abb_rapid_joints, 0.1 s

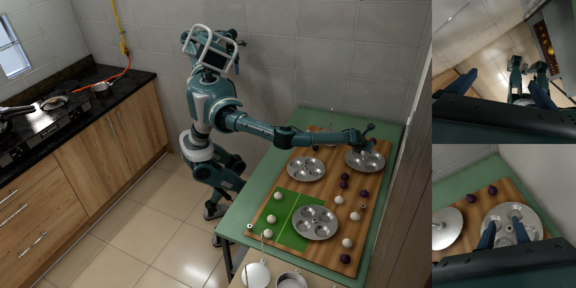R joints 95 62 -108 54 -45 47 -53, 631 -493 98, 63 32 -71, 46 -89 0, 36. L joints 13 116 21 132 132 -96 47, 251 299 266, 0 0 -100, 0 -100 0, 110. Torso joints 293. Base. Camera -265 -1489 1143, 15 78 -61, 95 -27 -12
T_ROB_R: MoveAbsJ [94.5,62.2,-107.9,54.4,-45.3,46.9,-53.0], vmax, fine, tool0;
T_ROB_R: g_MoveTo 36.0;
T_ROB_L: MoveAbsJ [13.3,116.0,20.9,132.4,132.3,-95.7,46.6], vmax, fine, tool0;
T_ROB_L: g_MoveTo 110.0;
Set_torso [293.1];
Set_base [0.0,0.0,0.0];

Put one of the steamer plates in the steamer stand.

T_ROB_R: MoveAbsJ [91.7,60.8,-106.5,50.7,-43.1,47.4,-56.7], vmax, fine, tool0;
Set_base [-0.2,-0.1,0.0];
